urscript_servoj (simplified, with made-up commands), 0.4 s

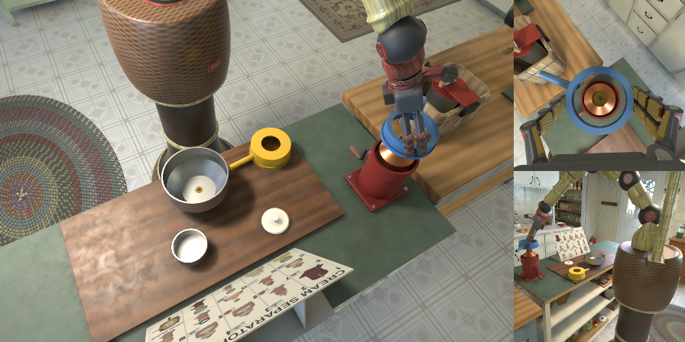R joints 0 39 20 76 35 27 115, 812 67 265, 35 26 -90, 58 -81 0, 122. Torso joints 463. Base. Camera 847 -585 907, -32 42 -85, 76 64 3
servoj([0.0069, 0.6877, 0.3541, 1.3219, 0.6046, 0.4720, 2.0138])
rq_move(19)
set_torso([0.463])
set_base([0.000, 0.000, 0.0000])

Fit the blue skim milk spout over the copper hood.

servoj([0.0086, 0.7277, 0.3782, 1.2955, 0.6506, 0.4428, 1.9613])
rq_move(37)
set_base([0.000, 0.000, -0.0001])
